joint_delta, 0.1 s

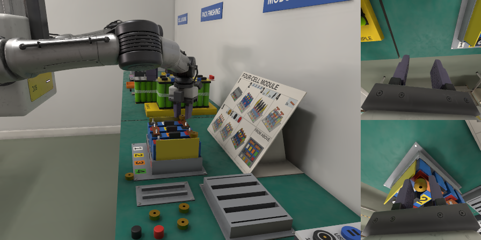R joints 99 11 -108 81 101 -75 11, 562 -1 882, 0 0 -100, 83 -56 0, 33. L joints 107 47 -98 116 102 -89 56, 460 199 989, 0 0 -100, -20 -98 0, 46. Torso joints 229. Base. Camera 413 -902 1164, 15 94 -32, 99 -15 2

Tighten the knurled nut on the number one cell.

R484504523499482482202500 L499500500500499501500500 T501
